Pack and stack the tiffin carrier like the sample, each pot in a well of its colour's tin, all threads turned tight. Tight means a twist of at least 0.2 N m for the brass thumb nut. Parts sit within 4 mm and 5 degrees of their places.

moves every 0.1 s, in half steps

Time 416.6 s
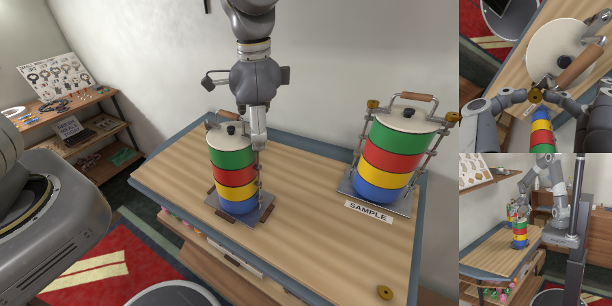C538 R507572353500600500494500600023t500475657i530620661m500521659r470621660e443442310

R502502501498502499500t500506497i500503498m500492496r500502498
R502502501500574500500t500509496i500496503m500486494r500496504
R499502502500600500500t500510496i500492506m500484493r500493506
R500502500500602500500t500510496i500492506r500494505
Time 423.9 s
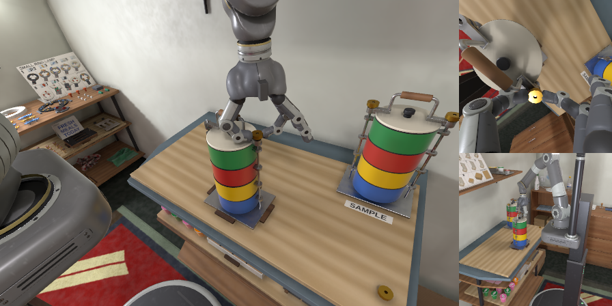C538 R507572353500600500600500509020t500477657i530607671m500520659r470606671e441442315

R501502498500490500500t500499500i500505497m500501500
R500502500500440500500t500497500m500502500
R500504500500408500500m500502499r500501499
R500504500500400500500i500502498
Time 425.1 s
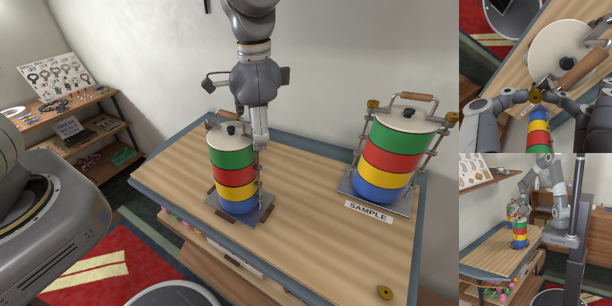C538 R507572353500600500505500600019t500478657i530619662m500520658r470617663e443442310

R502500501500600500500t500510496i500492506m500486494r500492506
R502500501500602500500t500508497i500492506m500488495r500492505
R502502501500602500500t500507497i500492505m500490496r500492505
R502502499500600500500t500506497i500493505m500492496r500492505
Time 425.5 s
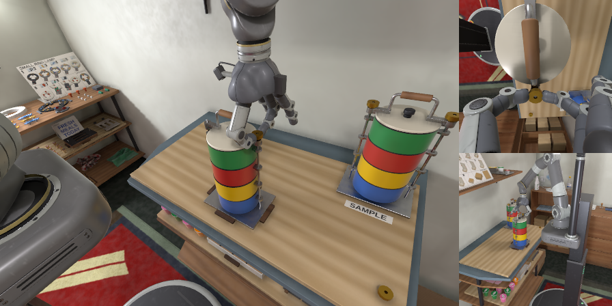C538 R507572353500600500567500574019t500478657i530611668m500520659r470609669e442442313

R502502499500600500500t500505498i500496502m500493497r500492505
R502502499500598500500t500504498i500497502m500495498
R502502499499566502500t500502499i500499500m500498499r500500499
R501502498499520502500t500499500i500502499m500500499r500505497
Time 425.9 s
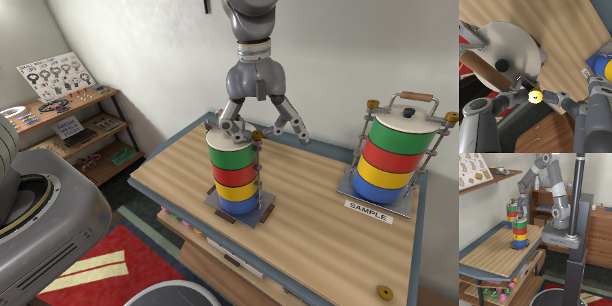C538 R507572353500600500600500507021t500477658i530605672m500521659r470600674e441442315

R501502498500468500500t500498500m500501500
R501502498500424500500t500497500m500503500
R500502500500402500500
R499504502500398500500e507498481
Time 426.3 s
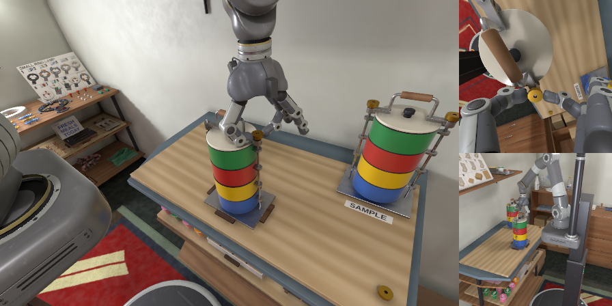C538 R507572353500600500586500552026t500474658i530607671m500523659r470606671e441442314

R499504502500400500500
R500502500500400500500
R498502499500400500500t500504500i500517486m500496501r500519486
R498502499500400500500t500504499i500516487m500497499r500517487
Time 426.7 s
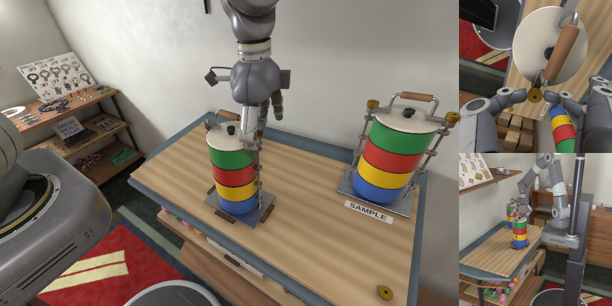C538 R507572353500600500533500594027t500474658i530608671m500524659r470606671e443442310

R500502500500414500500t500508497i500509493m500490496r500509494
R500502500500486500500t500511495i500493505m500485492r500494504
R499502502500564500500i500492506r500492506
R501502502500598500500i500492506m500487494r500492506
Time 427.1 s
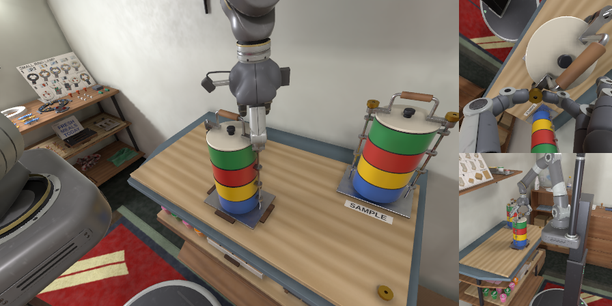C538 R507572353500600500512500599019t500477657i530614665m500520658r470615665e443442310

R502502501500602500500i500492505m500488495r500492505
R502502501500602500500t500508497i500492505m500490496r500492505
R502502501500600500500t500507497i500492505m500491496r500492505
R502502499500600500500t500506498i500492505m500493497r500492505
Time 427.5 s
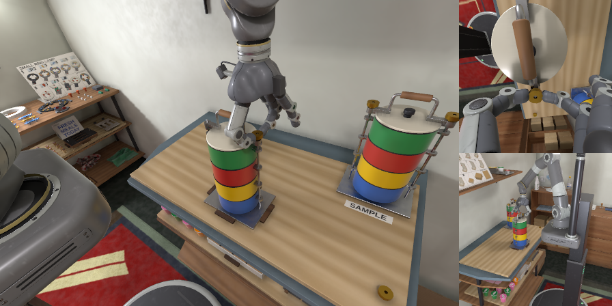C538 R507572353500600500579500561019t500478657i530606670m500520659r470606670e442442313

R502502499500600500500t500505498i500492505r500492505
R502502499500588500500t500504498i500493504m500495498
R502502499500550500500
hold
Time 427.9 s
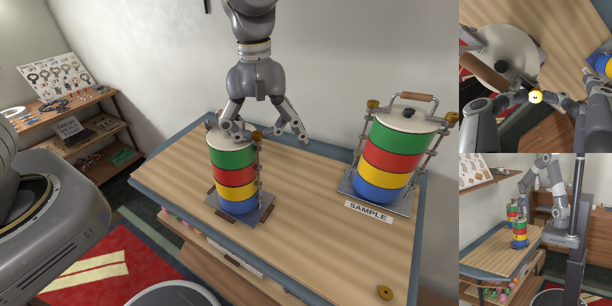C538 R507572353500600500600500507020t500477657i530598675m500521659r470599675e441442315

Rm500495498
hold
Rt500503499m500497499
Rt500501500m500499500
R501502498500486500500t500499500m500501500
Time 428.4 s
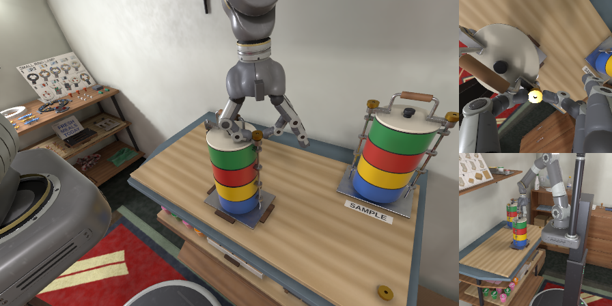C538 R507572353500600500600500505021t500477658i530597676m500521659r470598675e441442315

R501504498500446500500t500497500m500502500
R500504500499412502500m500503500
R500502500499400502500
R499502502500400500500
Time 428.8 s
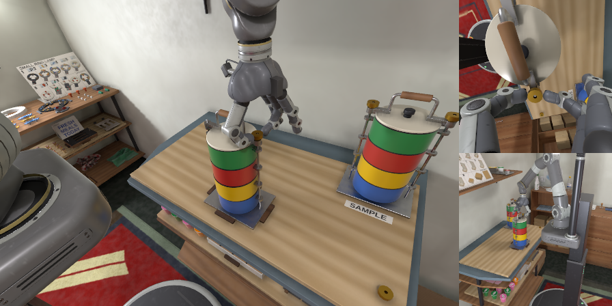C538 R507572353500600500581500558027t500474658i530597676m500524660r470598675e442442313

R498502501500400500500m500500499e505500481
R498502499500400500500t500502500i500511493m500500501r500511494
R501502498500400500500i500527481m500499500r500526482
R499502502500400500500t500505498i500523485m500494498r500521485
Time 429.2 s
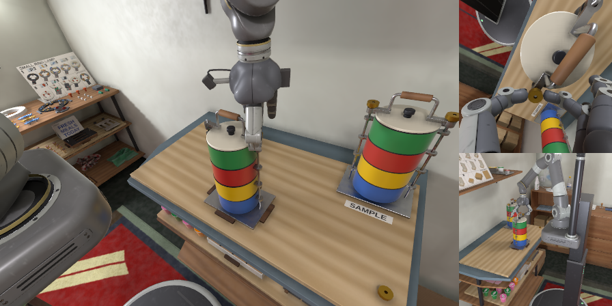C538 R507572353500600500507500600026t500475658i530613666m500524660r470614666e443442310

R499502502500438500500t500510496i500509494m500486494r500508494
R500502500500520500500t500514494i500492506m500480490r500496503
R502502501500582500500t500510495i500492506m500486493r500492506
R502502501500600500500t500510496i500492506m500487494r500492506
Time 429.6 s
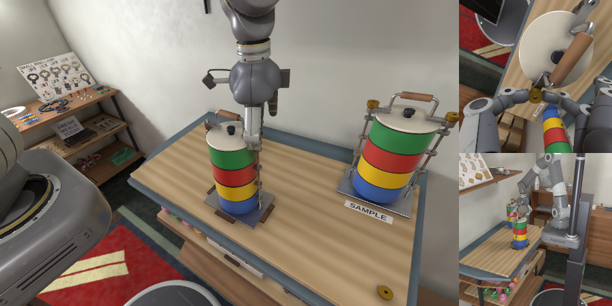C538 R507572353500600500529500596019t500478657i530613666m500520658r470614666e443442310

R502502501500602500500t500508496i500492505m500488495r500492505
R502502501500602500500t500507497i500492505m500490496r500492505
R502502499500600500500t500506497i500492505m500492497r500492505
R502502499500600500500t500505497i500492504m500493497r500492505
